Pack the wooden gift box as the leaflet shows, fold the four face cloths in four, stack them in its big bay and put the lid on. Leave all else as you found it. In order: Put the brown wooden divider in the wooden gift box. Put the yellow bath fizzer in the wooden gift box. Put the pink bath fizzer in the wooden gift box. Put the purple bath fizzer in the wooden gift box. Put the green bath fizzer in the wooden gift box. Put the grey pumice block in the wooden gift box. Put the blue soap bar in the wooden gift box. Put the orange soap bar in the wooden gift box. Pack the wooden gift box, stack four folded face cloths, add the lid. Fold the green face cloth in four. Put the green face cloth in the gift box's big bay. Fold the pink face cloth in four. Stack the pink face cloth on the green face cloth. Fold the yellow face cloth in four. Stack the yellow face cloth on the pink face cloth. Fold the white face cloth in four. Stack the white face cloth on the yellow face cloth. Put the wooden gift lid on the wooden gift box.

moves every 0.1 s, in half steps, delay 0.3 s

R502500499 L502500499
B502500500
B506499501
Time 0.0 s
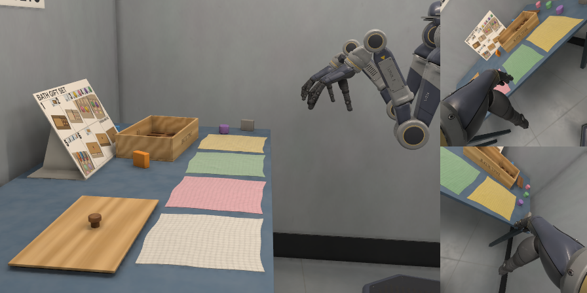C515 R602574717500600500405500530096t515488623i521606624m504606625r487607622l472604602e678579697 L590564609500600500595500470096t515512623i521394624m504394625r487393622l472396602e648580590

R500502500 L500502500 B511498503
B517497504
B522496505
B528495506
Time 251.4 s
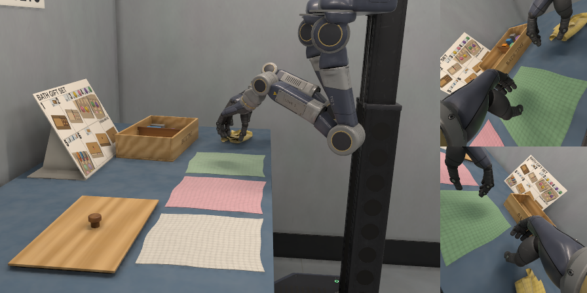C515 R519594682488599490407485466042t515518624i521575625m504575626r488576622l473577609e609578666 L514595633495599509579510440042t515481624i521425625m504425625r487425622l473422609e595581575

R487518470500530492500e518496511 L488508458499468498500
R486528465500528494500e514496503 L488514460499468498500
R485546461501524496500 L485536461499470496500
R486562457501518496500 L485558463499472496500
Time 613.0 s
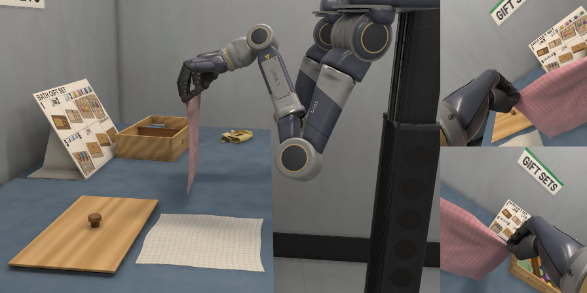C515 R485547594459591498409459508000t514538623i521547625m504546625r487547621l473549609e560577622 L481548540460591508591541492000t514457622i522453625m503455625r487453622l472451609e547575493

hold
R496504501 L496504501
R489508501 L489508501
R483512502499500498500 L483512502500500498500
R479516503 L479516501
R483522502500500498500 L484522500501500496500
R494526500501500496500 L494526500499500496500
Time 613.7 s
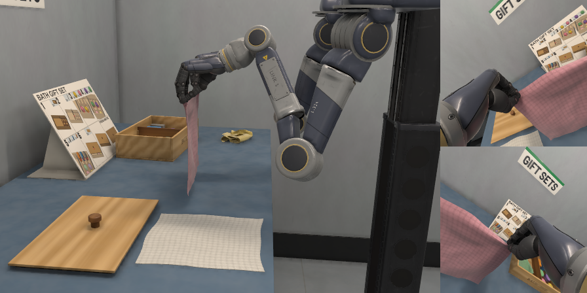C515 R484549594459591498409459508000t514538623i521547625m504546625r487547621l473549609e561577622 L479549540460591508591540492000t514457622i522453625m503455625r487453622l472451609e547575493

R504530501499500496500 L504530499499500496500
R512534501500500494500 L511534499499500496500
R521534499500500494500 L521536499500500494500
R528534497500500494500 L530534497500500492500
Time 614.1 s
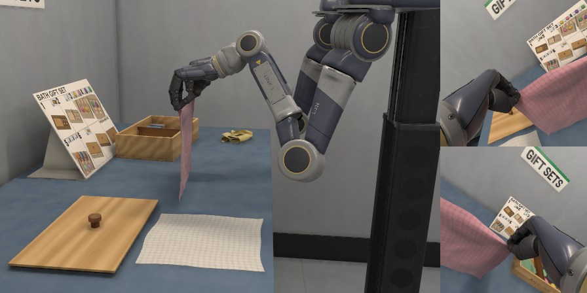C515 R480554594462592498408462508000t514538623i521547625m504546625r487547621l473549609e562578622 L476554540463593508592537492000t514457622i522453625m503455625r487453622l472451609e549576493

R534536496500500494500 L534534496500500494500
R536534497500500492500 L534536496498500493500
R536534497500500492500 L536534497498500491500
R536536497498500491500 L536534497500500492500
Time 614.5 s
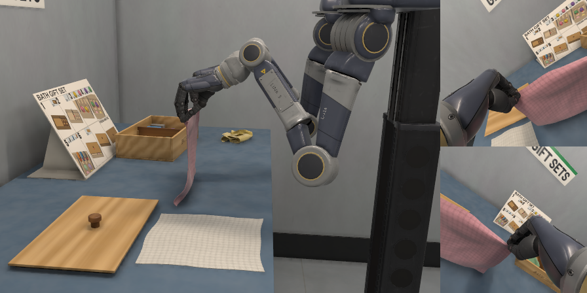C515 R485561594467594498406467508000t514538623i521547625m504546625r487547621l473549609e569580620 L481561540468594508594533492000t514457622i522453625m503455625r487453622l472451609e557579495

R538536497498500491500 L536536495500500492500
R540534498500500492500 L540536496498500491500
R540534496500500492500 L540536496498500491500
R540536496500500492500 L540534498498500491500
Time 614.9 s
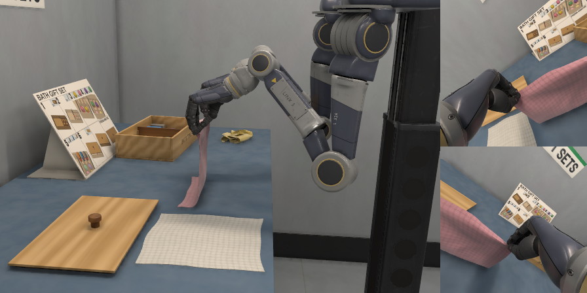C515 R493569593473596497404473508000t514539623i521547625m504546625r487547621l473549609e580583616 L488569539474596508596527492000t514457622i522453625m503455625r487453622l472451609e569582498

R540536498500500492500 L540534496498500491500
R540534498498500491500 L540534496500500492500
R540532498499500489500 L540532496500500492500e571486537
R540530498501500490500 L540530496498500491500
